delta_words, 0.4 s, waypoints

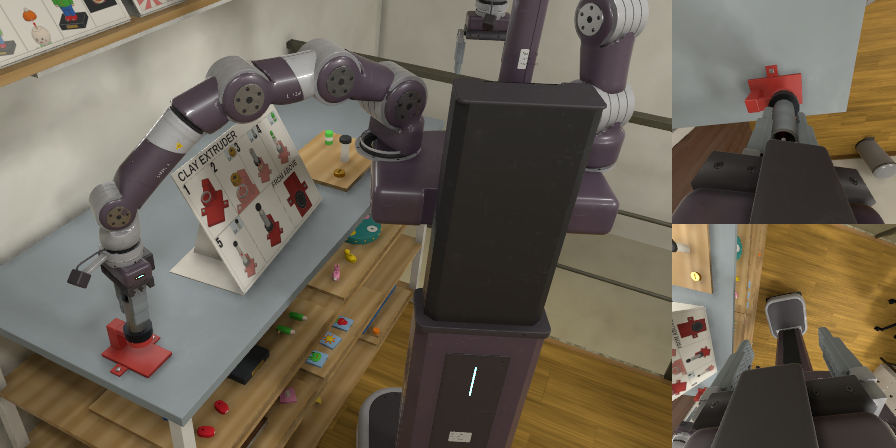R 348 518 1375, 0 100 0, 100 0 -5, 94. L -338 783 832, 0 100 0, 71 0 -71, 32. Base. Camera 909, 2 57 82, 100 -3 0

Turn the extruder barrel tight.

R away 1 tipaway 0 L up 1 ccw 24 open 12 B500500500
